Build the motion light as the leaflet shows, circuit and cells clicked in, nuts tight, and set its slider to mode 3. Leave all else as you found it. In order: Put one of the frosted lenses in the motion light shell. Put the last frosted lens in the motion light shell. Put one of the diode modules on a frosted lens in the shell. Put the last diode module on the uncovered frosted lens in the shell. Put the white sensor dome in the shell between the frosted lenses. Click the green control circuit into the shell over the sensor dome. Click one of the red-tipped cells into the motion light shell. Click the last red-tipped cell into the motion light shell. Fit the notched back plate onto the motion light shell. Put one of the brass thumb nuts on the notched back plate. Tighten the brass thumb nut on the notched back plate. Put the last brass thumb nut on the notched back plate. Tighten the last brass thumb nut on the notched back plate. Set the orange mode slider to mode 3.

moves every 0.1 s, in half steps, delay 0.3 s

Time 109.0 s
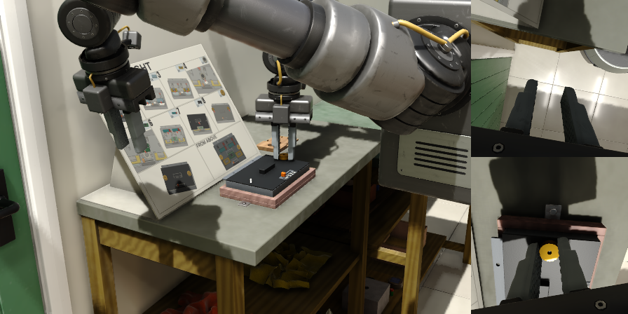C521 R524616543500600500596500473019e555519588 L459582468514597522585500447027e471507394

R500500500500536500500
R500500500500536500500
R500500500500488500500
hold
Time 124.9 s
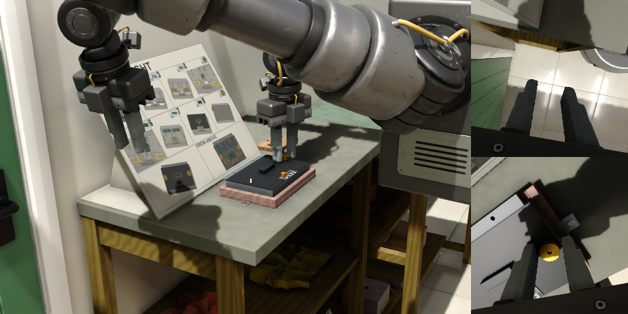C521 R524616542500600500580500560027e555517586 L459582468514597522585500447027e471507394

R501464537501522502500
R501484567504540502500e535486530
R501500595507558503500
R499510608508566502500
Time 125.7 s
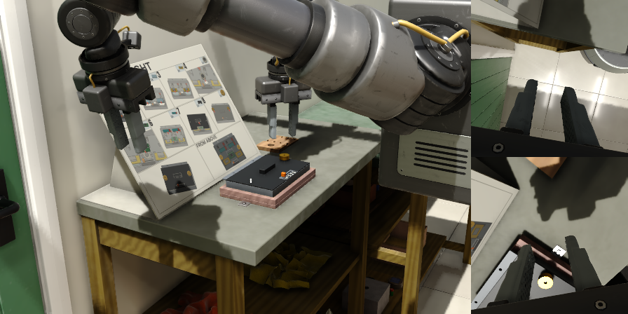C521 R524609558498600504595500531034e565512595 L459582468514597522585500447027e471507394

R467510590506548499500e493514500
R455510588504534500500e479514489
R442510586504520500500
R437510573503512501500
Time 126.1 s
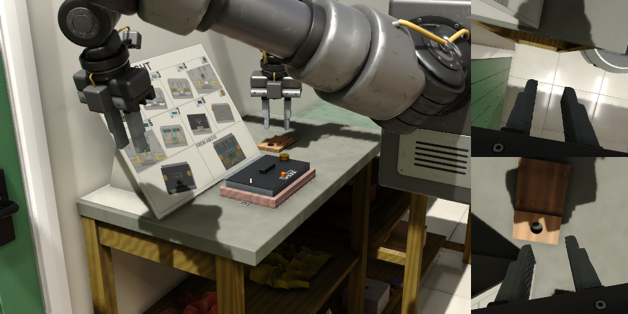C521 R521611582502599511597500478034e569516600 L460581468513597522585500447027e471507394

R439508558503508501500
R450506542503506501500
R464504526
R479500512
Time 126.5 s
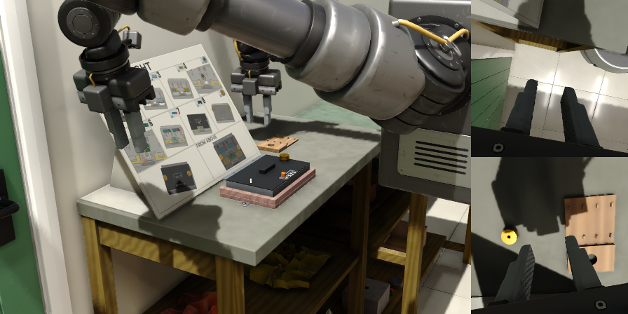C521 R512613598505599512592500460034e563521596 L459581468513597522585500447027e471507394

hold
R500500500500500500500
hold
hold
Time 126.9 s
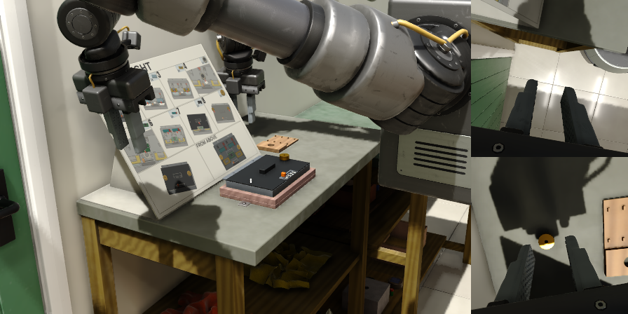C521 R503614606506599513590500457034e557524591 L459582468514597522585500447027e471507394

R500510500
R499526503
R499536503
R499534503
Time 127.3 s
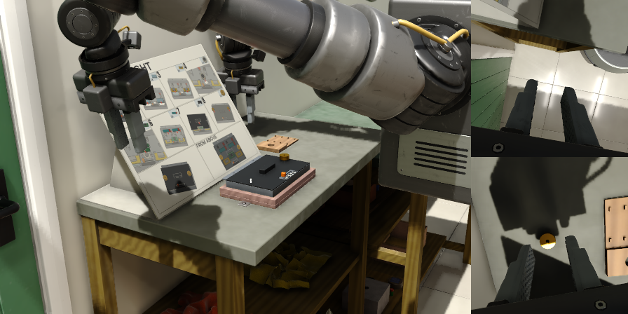C521 R503615606506599513590500457034e556525591 L459582468514597522585500447027e471507394

R501528502
R500522500
R500516500
hold
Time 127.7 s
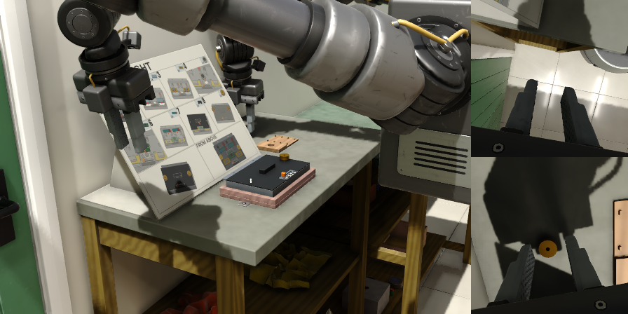C521 R502621606506599513590500457034e555529591 L459582468514597522585500447027e471507394

hold
R500500500500500500481
hold
hold
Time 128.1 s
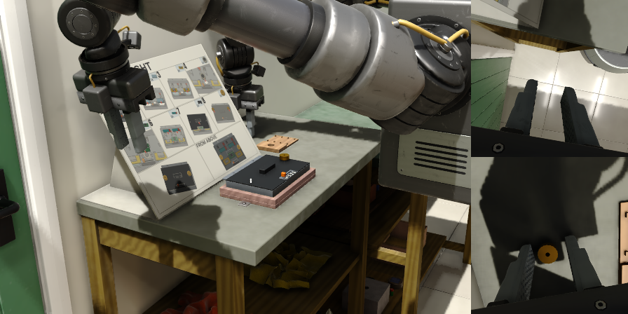C521 R502624607506599513590500457034e555531591 L459582468514597522585500447027e471507394

hold
R502498499
R502484499
R500464500500500500495
